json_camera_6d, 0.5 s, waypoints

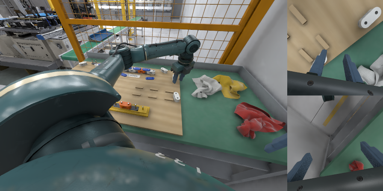R 366 167 230, 0 72 69, -64 -53 55, 110. L 202 -92 606, 0 61 79, 90 -35 27, 38. Base. Head 50 44. Camera 458, 0 -72 -69
{"right": {"position": [0.366, 0.167, 0.230], "rotation": [-0.768, 0.445, -0.461, -0.641, -0.533, 0.552], "gripper": 0.110}, "left": {"position": [0.202, -0.092, 0.606], "rotation": [-0.442, -0.708, 0.550, 0.897, -0.350, 0.270], "gripper": 0.038}, "base": [0.000, 0.000, 0.000], "head": [0.874, 0.768]}

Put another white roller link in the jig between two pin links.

{"right": {"position": [0.366, 0.167, 0.230], "rotation": [-0.768, 0.444, -0.462, -0.641, -0.533, 0.552], "gripper": 0.110}, "left": {"position": [0.228, -0.167, 0.721], "rotation": [0.092, -0.844, 0.528, 0.996, 0.070, -0.062], "gripper": 0.038}, "base": [0.000, 0.000, 0.000], "head": [0.873, 0.768]}
